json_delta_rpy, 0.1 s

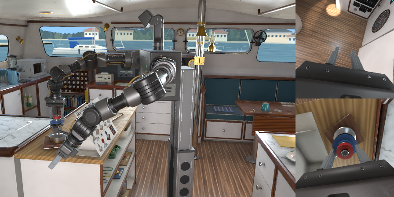R 674 -185 190, 0 0 -100, 97 -25 0, 62. L 592 499 192, 64 -11 -76, -17 -99 0, 37. Camera 404 1560 707, -18 -96 -23, -98 18 1

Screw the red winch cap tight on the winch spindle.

{"right": {"position": {"x": 0.7, "y": -0.3, "z": 0.0}, "rotation": {"roll": 0.1, "pitch": -0.1, "yaw": 5.5}, "grip": 0.52}}
